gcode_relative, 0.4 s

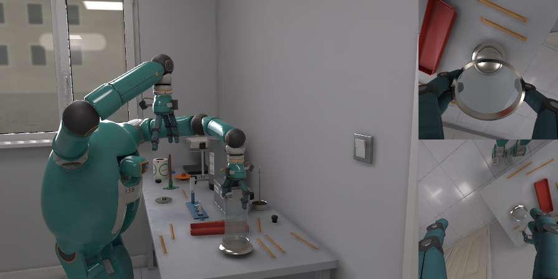R 380 -220 442, 0 0 -100, 0 100 0, 126, tips 0 -75 146, 12 74 147, -12 74 147. L 559 -2 193, 0 1 -100, 76 -65 0, 79, tips 0 50 145, 12 -47 146, -12 -47 147. Base. Camera 840 -1266 614, -28 95 -15, 96 29 -2

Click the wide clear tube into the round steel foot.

T2 G91 G1 X-33.8 Y31.8 Z-1.9 A-0.2 B0.2 C0.0 S64.0
T2 M100 (thumb) 0.0 1.2 0.0
T2 M100 (index) 0.0 -1.7 0.3
